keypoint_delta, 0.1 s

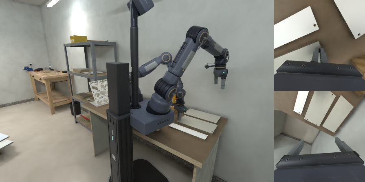R 601 241 987, 13 99 5, 14 -7 99, 110. L 360 558 1085, 0 100 0, -35 0 94, 6. Base. Camera 597, 0 27 96, 100 1 0

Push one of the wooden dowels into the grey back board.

R500501500501499500501499500 L499512501501499494497499505 B500500500
